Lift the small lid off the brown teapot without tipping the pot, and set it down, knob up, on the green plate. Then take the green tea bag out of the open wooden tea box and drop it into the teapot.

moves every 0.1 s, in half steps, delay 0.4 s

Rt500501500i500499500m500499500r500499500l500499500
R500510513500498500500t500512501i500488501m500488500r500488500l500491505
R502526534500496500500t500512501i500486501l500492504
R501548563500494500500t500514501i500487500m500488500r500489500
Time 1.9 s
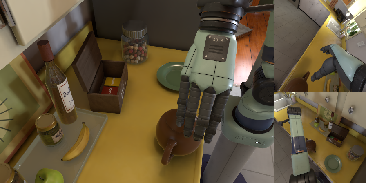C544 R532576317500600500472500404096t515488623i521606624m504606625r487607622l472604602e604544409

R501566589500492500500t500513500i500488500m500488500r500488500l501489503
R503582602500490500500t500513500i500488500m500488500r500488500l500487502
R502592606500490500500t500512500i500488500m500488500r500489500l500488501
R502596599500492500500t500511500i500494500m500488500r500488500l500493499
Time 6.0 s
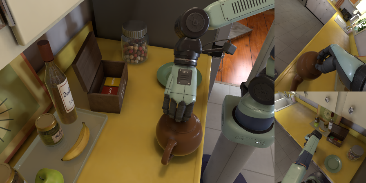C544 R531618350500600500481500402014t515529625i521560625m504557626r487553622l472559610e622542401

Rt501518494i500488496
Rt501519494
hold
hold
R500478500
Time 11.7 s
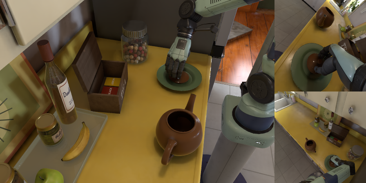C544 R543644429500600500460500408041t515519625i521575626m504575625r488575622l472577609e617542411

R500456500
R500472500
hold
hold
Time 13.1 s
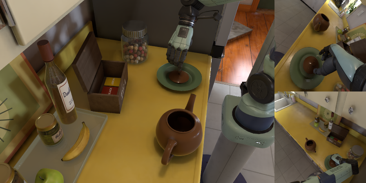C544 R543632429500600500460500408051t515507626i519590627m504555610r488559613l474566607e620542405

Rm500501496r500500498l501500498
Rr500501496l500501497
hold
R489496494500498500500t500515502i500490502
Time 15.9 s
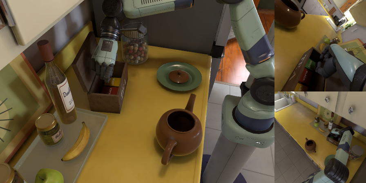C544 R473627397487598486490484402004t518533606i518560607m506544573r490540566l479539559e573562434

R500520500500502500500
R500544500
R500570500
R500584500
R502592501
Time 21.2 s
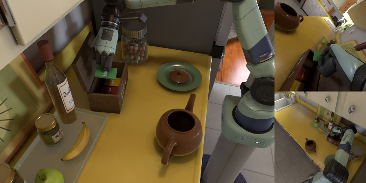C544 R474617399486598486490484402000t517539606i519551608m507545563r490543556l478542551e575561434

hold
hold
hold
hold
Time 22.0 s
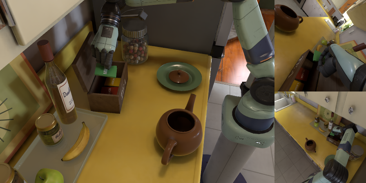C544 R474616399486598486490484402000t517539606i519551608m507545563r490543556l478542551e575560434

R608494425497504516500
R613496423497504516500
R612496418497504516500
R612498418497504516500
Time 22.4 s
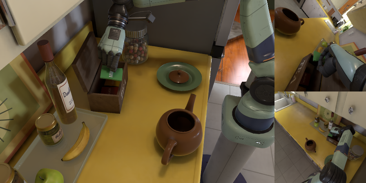C544 R481616395483597485490483402000t517539606i519551608m507545563r490543556l478542551e581556432

R611498416496504520500
R611500414495504523500
R610500413495506528500
R607500415495506530500e643516327
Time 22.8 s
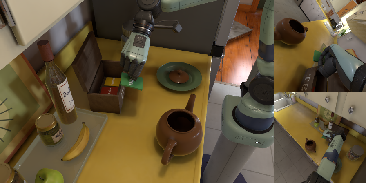C544 R499614382473595484489481402000t517539607i519551608m507545563r490543556l478542551e601546422

R600500416495506530500e638534336
R591500424495506528500e629546359
R573500437495504522500e606546399
R554500454497504516500
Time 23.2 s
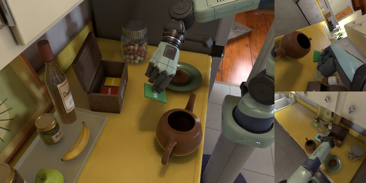C544 R516614368461590483489477403000t517539607i519551608m507545563r490543556l478542551e622542401

R532500472
hold
hold
hold
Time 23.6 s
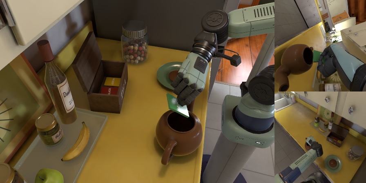C544 R529614356447583483489473404000t517539607i519551608m507545563r490543556l478542551e644548376

hold
hold
hold
hold
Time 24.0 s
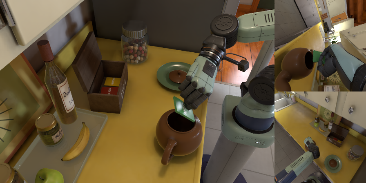C544 R532614353445582483489473404000t517539607i519551608m507545563r490543556l478542551e650551372

hold
hold
hold
hold
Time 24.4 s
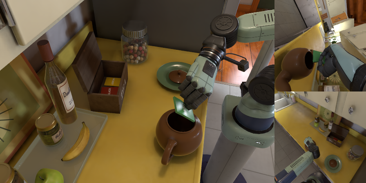C544 R532614353445582483489473404000t517539607i519551608m507545563r490543556l478542551e650551372

hold
R499520502
R497538503
R497550503
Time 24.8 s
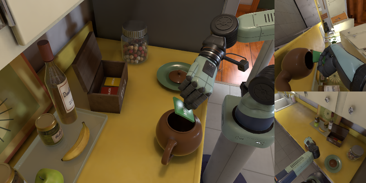C544 R532614353445582483490473404000t517539607i519551608m507545563r490543556l478542551e650551372

R497548501e477488518
R500532500
R500518500
hold
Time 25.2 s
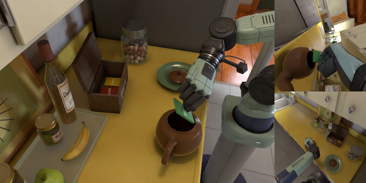C544 R532617354445582483489473404000t517539607i519551608m507545563r490543556l478542551e649550373

hold
hold
hold
hold
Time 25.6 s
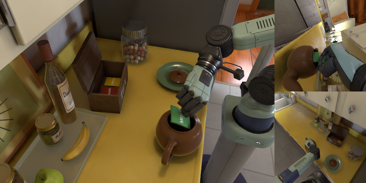C544 R531622354445582483490473404000t517539607i519551608m507545563r490543556l478542551e646549375

Rt501502498i500499498m500500502r500499502l500499501
Rt501494500i499509500m500500504r500499504l500499503
Rt501488501i498516500m500498508r500497507l500499505
Rt500488501i498515501m500499508r500498507l501499504
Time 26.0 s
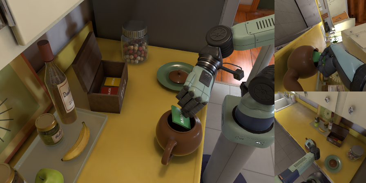C544 R531622354445582483489473404000t517539607i519551608m507545563r490543556l478542551e646549375

Rr500499505l500500502
Rm500500504l500500502
Rr500500502
Rl500500502
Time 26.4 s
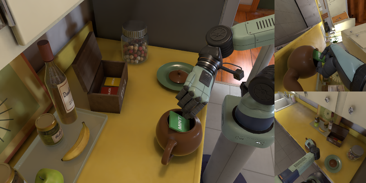C544 R531622354445582483489473404007t518531607i518563608m507543569r490540562l478540555e646549375

hold
hold
Rl501499501
hold
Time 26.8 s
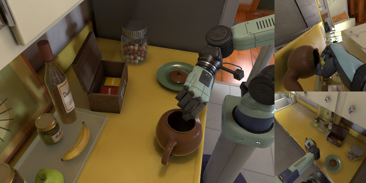C544 R531622354445582483489473404014t517527607i517568608m507543574r490540566l478540558e646549375

hold
hold
hold
hold
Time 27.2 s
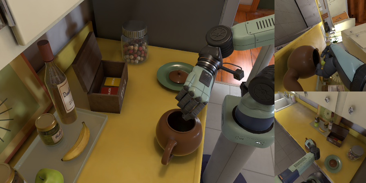C544 R531622354445582483489473404014t517526607i517568608m507543575r490540566l478539559e646549375

hold
hold
hold
R502476501t499493501i499507500
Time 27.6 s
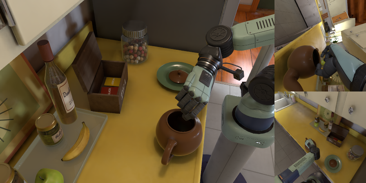C544 R531622354445582483489473404014t517526607i517568608m507543575r490540566l479539559e646549375

R504452501t498486506i498517509
R510434503501500498500t498483513i498517515e531520470
R515430505502498494500t499485514e531520468
R522436505505498483500i500505506e519516473
R527446507509496471500e505508483
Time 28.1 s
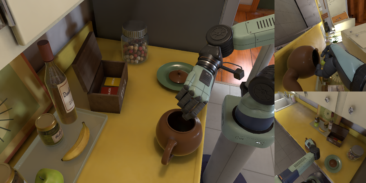C544 R532621354445582483489473404020t517522608i516572609m507543575r490540566l479539559e646549375

R534456507514494463500i500502501
R539462508515494459500
R543466510516494457500
R545468510516496457500
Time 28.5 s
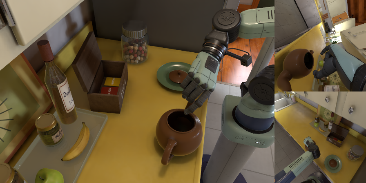C544 R535609355451586484489475404046t515505623i515589624m507543575r490540566l479539559e651552370

R545468510517494455500e479490508
R545470510516494457500
R541472511515494461500
R537476510513496466500
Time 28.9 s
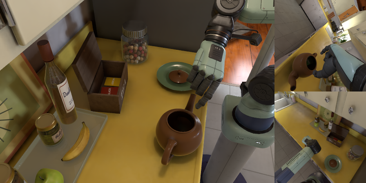C544 R541604356469595489488485402047t515505623i515590624m507543575r490540566l479539559e650552370

R523484505510498476500
hold
hold
hold
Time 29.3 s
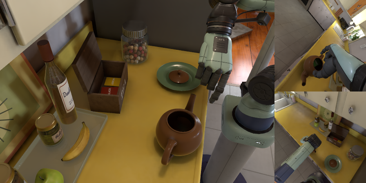C544 R549600358492600497489496401047t515505623i515590624m507543575r490540566l479539559e647550371

hold
hold
hold
hold
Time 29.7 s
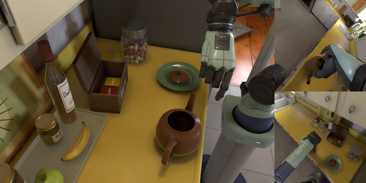C544 R552598358500600500489500401047t515505623i515590624m507543575r490540566l479539559e645549373

hold
hold
hold
hold
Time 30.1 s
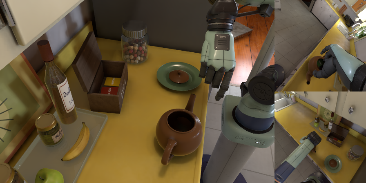C544 R552598358500600500489500401047t515505623i515590624m507543575r490540566l479539559e645549373

hold
hold
hold
hold
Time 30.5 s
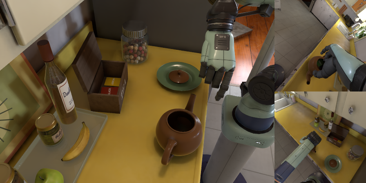C544 R552598358500600500489500401047t515505623i515590624m507543575r490540566l479539559e645549373

done
